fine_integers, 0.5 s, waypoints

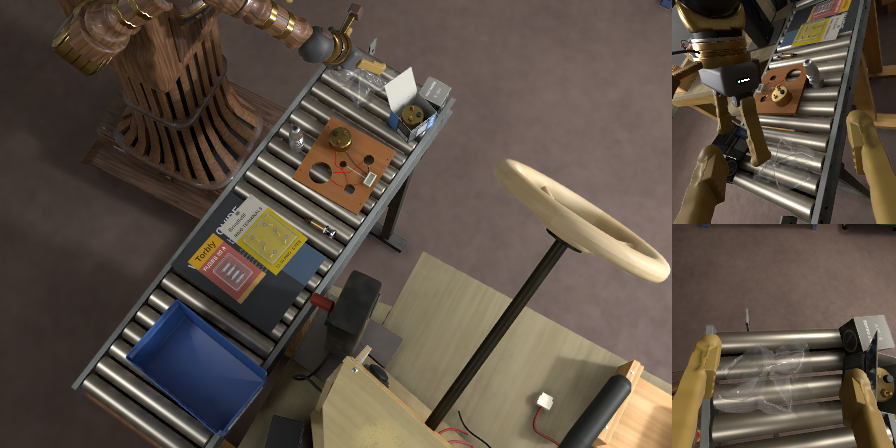R 511 76 937, 26 59 -77, 92 -40 0, 100. L 372 109 1010, 49 -72 -49, -87 -37 -31, 100. Camera 830 -804 2469, -12 31 -95, 89 45 4
51116,7581,93712,-22139,-14479,-8052,10000,37231,10910,101015,19423,-15476,13784,10000

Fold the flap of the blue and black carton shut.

61402,5982,90171,-22139,-14479,-8054,10000,37223,10905,101006,19423,-15481,13782,10000
